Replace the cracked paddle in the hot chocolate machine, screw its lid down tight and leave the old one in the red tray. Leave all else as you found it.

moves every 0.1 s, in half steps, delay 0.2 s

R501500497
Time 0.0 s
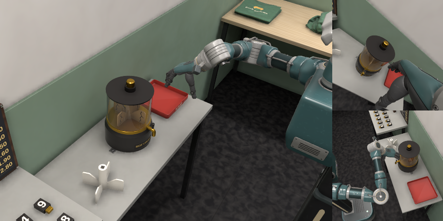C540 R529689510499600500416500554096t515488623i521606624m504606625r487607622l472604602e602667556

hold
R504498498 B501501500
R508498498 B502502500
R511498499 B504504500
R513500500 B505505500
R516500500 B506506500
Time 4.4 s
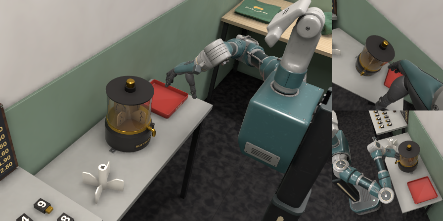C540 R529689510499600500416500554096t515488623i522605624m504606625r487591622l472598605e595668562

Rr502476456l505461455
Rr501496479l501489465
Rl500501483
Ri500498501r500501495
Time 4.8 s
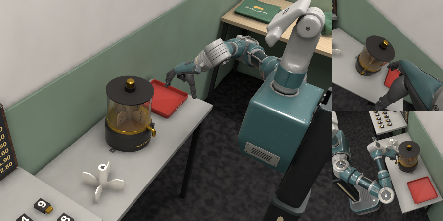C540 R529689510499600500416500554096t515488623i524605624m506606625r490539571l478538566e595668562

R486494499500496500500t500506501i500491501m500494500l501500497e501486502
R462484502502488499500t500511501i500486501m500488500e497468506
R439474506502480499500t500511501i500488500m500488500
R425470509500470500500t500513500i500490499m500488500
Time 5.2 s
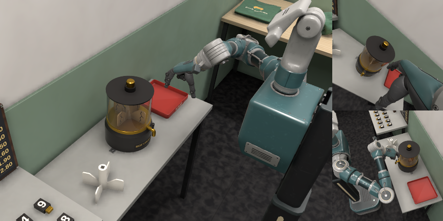C540 R526687511500600500414500551090t515493624i524596626m506600625r490540566l479539560e594666562

R421470509500464500500t500513500i500489500m500488500
R423470510500462500500t500513500i500488500m500488500
R427472508498462501500t500512500i500494500m500488500
R429474507499464503500t500504500i500495500m500495500
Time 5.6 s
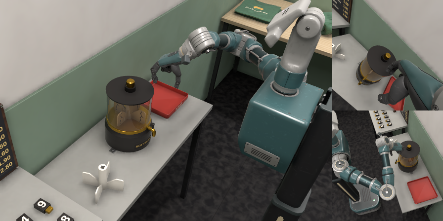C540 R510682514501600500405501530059t515509624i524582625m506585625r490540566l479539560e589662561

R427478508499464503500t500503500i500497500m500495500
R425480509501462502500t500499500i500499500m500499500
R423486510501464502500t500509499i499496500m500494499r500500499l500500499
R421492509501468502500t500502500i500499500m500499500r500499500
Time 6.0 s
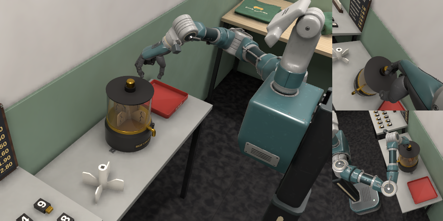C540 R495677516501600500400501505048t515515624i524577625m506578625r490540566l479539560e583661559

R435508506498476501500t500506499i500496499m500496499r500500499
R460522501500484500500t500498500i500501500m500501500r500500501
R484526500501492502500
hold
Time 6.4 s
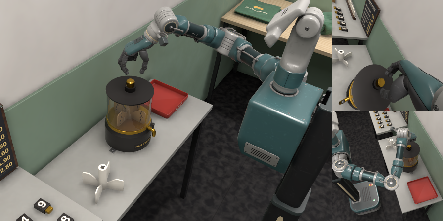C540 R482678518501600500401501487039t515520624i524574625m506574625r490540566l479539559e575661556

hold
hold
R501500497
hold
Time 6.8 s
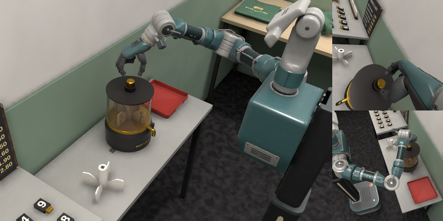C540 R482680519500600500401500486043t515518624i523576625m506576625r490540566l479539559e576662556

hold
R502498495
hold
R502498495
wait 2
R501504497
R497526499t500501500
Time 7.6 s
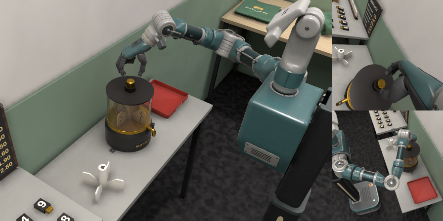C540 R482680518500600500401500486043t515518624i523576625m506576625r490540566l479539559e576662556

R496550500t501511499i500495499m500495499r500500498l500500499
R496556502t500502500i500498500m500498500r500500499l500500501
R499544498t500507500i500496500m500497500l501500500
R503524496500500500500t501519496i499490499m500491498r500501498l500500498
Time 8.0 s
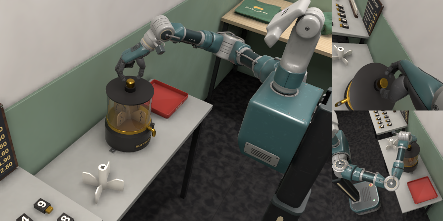C540 R481688519500600500401500486034t516524624i523573625m506573624r490540565l479539559e577666555

Rt500502500i500499500m500499500r500500501l501500500
Rt500494501m500502501r500500501l500500501
R498498496t499491501i501505500
Ri501502501
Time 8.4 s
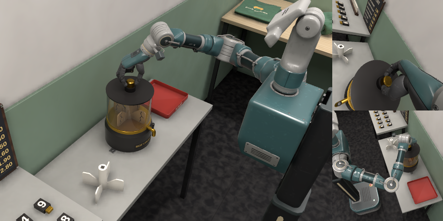C540 R482691519500600500401500486030t515526624i523570625m506571625r490540566l479539559e578668556

Rt500498500
Rt500504500i500498500m500497500
R501498497500502500500t500506500i500493500m500495500
R501500497500504500500
R501500497500506500500t500504500i500494500m500495500
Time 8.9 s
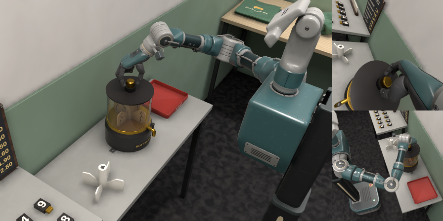C540 R481691519500600500401500486034t515522624i524572626m506571625r490540566l479539560e577668556

R501500497500508500500t500504500i500493500m500495500
R501498497500508500500t500499500i500498500m500499500
R501500497502508499500t501507498i499496498m500497498r500500499l500500499
R503500496502512499500t502515496i498493497m500494497r500500497l500500497
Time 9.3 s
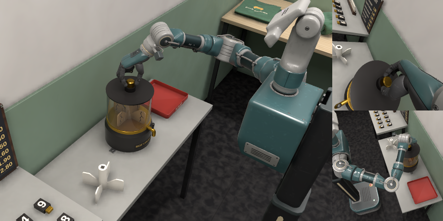C540 R481691519500600500400500490025t515526625i524565626m506567626r490540566l479539560e577667555

R501500497500518500500t501514497i499493498r500500498l500500498
R501498497500516500500t500503500i500498500m500498500r500500501l500500501
R501498497500510500500t500497501i500501501m500501501
Rt500496501i500502501m500502501
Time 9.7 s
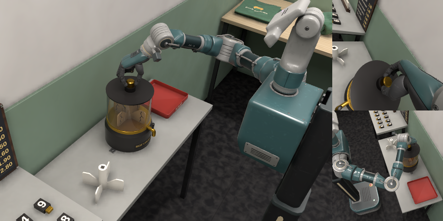C540 R481691519500600500400500500023t515527624i524564625m506567625r490540564l478539557e577667555

Rt501496500i500503500m500502500
Rt500496500i500503500m500503500
Ri500504500m500503500
Rt500499500i500505500m500502500
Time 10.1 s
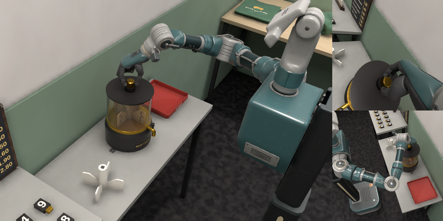C540 R481691519500600500400500502030t515523625i524567626m506569626r490540566l478539559e577667555

Ri500503499
Rt500508499i499491499m500493499
Ri499493499m500494499
Rm500494500
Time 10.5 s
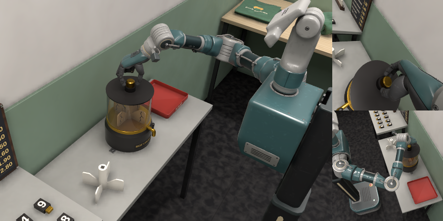C540 R481691519500600500400500502035t515522625i524571626m506571626r490540566l478539559e577667555

Rt501501500m500499500
Rt501508498i500495499m500496498r500500499l501500499
Rt502516496i499492498m500492497r500500497l501500497
Rt502520494i499490497m500490496
Rr500500497
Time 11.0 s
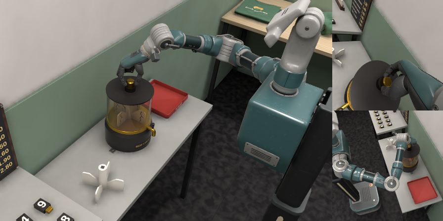C540 R481691519500600500400500502024t515527624i524565625m506567625r490540565l479539558e577667555

Ri498490497m499490496r500500497l501500498
Rl501501498
Rr500500497l501501498
Rr500500497l500500498
hold
Rr500501497l500500498
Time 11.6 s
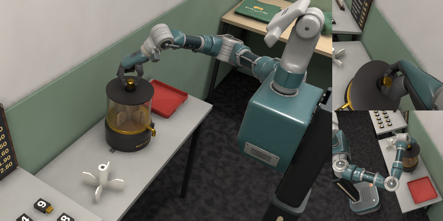C540 R481691519500600500400500502022t515528624i523565625m506567625r490540560l479540554e577667555

Rt501510498i500495499m500495499r500500499l500500499
Rt500501500i500499500m500499500r500500501l500500501
Rt500499500i500501500m500501500
Rt500499500i499502500m500502500
Rt500498500i500502500m500502500
Rt500498500i500503500m500503500
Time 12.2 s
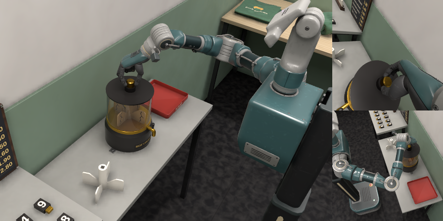C540 R481691519500600500400500502027t515526624i523567625m506569626r491540559l479540554e577667555

Rt500497500
Ri500502500r500500502l501500501
Ri500502500l500500503
hold
Rr500500502l500500503
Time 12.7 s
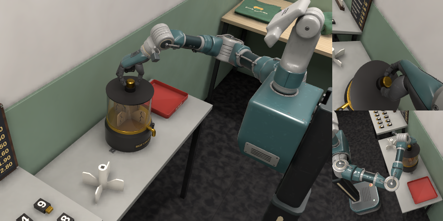C540 R481691519500600500400500502032t515523624i524570625m506571626r491540561l479540555e577667555

hold
Rr500500502l500500502
Rr500500502
hold
R501498497500508500500t500498500i500502500m500502500r500500502l500500501
R501500497502544499500
R501500497502584499500i500502500e463498479
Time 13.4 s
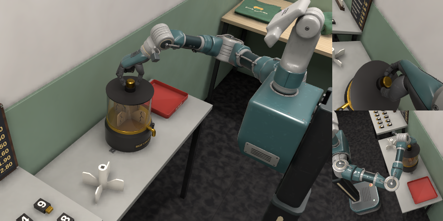C540 R481691519500600500400500503033t515523624i524571625m506571626r491540564l478540559e576667555

R498498496503610501500
R498498496503616501500e430482456
R499498498502616499500e428444455
R500500500502616499500e432412455
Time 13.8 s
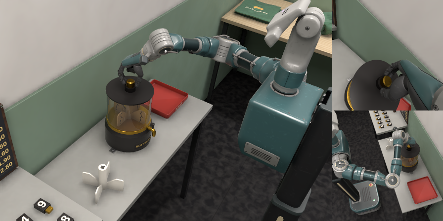C540 R481691519500600500417500556037t514521624i524573625m506573626r491540565l478540559e567665550

R501498502502616499500
R502498499504616498500
R501500497502614499500
R501494502504614498500e447388420
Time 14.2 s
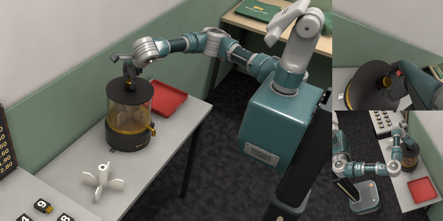C540 R481691519500600499483501598037t514521624i524573625m506573626r491540565l478540559e553652539

R504496500502614499500e452408412
R504496498502614499500e456436408
R504500498502610499500e460466410
R504500498499604498500e462484414
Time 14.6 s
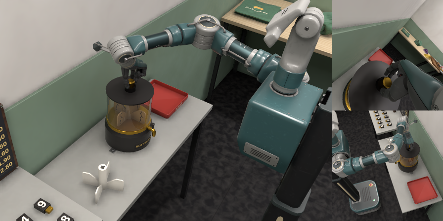C540 R481691520500600500558500582037t514521624i524573625m506573626r491540565l478540559e543633523

R503498496500572500500e473496437
R501496497501534502500
hold
hold
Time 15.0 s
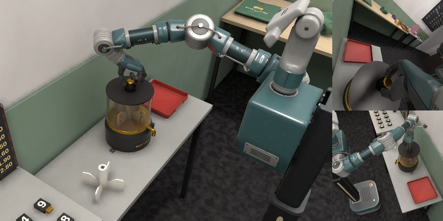C540 R481691520500600501594500534037t514521624i524573625m506573626r491540565l478540559e538630511

R504502498
hold
hold
R504500495
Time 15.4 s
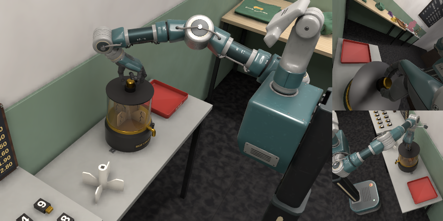C540 R481691520500600501594500533037t514521624i524573625m506573626r491540565l478540559e538631511

hold
hold
hold
R498498496500498500500t501504500i500496500m500495500
R496496497500496500500t501505500i500495500m500494500
